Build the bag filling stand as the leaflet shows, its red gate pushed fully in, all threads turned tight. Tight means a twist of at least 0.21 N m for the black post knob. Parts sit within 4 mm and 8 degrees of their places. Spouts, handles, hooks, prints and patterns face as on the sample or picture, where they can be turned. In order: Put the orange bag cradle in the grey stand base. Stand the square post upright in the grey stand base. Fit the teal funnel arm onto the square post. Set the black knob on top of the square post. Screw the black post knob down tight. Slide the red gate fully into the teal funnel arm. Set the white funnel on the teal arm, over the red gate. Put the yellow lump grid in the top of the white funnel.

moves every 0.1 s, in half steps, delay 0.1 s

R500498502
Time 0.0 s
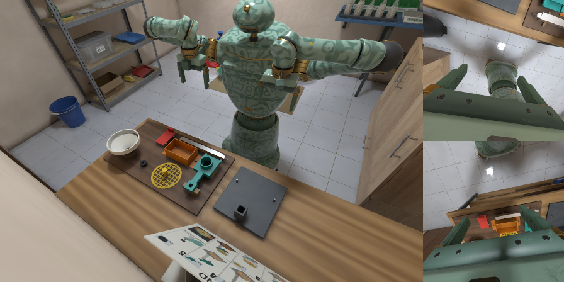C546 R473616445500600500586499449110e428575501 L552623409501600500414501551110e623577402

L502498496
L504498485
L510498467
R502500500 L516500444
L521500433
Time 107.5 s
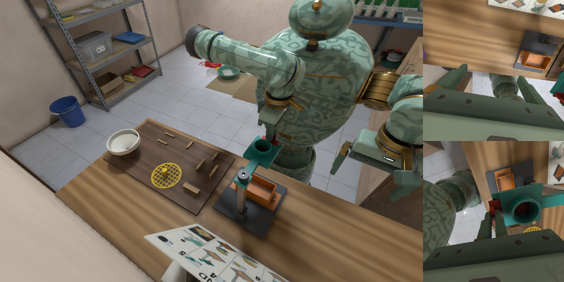C546 R536614360502600502441503419009e486560412 L578608313501600500420501559110e649564323

R505506506494500503500
R507508509494500503500
R507508511494500503511
R505506507
R502502504
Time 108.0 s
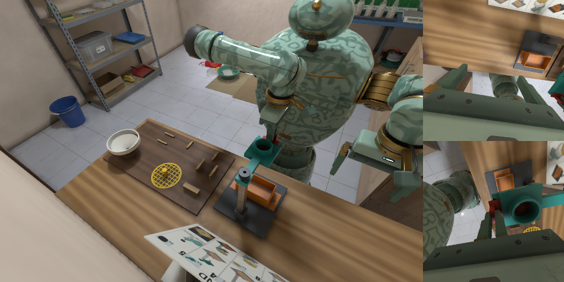C546 R537616362500600498441498419013e485560412 L578608313501600500420501559110e649564323

hold
R500498502
R500488502
R498476502
R489460505500502502500
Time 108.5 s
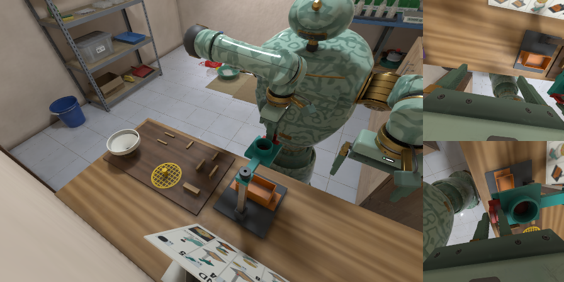C546 R537614362500600498441498419020e485560413 L578608313501600500420501559110e649564323

R473452511500504502500
R444472520500510500500
R415502530500514500500
R401522535500514500500
R403526535500516500506
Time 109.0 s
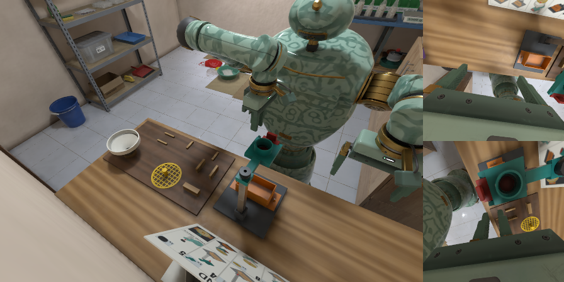C546 R523609367499600498435498424020e479557422 L578608313501600500420501559110e649564323

R405528535502516500500
R403530535502516500500
R403530535502516500500
R403528535500514502500
R405526535500514502500
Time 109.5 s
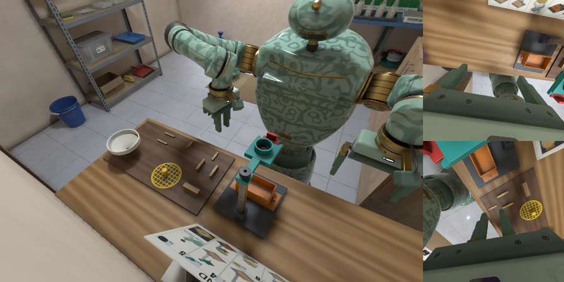C546 R497617376500600498425499434026e465564439 L578608313501600500420501559110e649564323

R405528533500516502500
R403528533500516500500
R403528533500516500500
R403528535502516502500
R405528533502516502500
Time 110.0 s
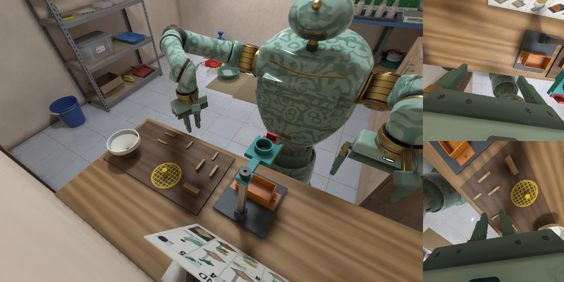C546 R472625386500600498416499446026e458572456 L578608313501600500420501559110e649564323

R405528533500516500500
R403528533500514500500
R403526533500514502500
R403526533500516502500
R403526533500516502500e498512514
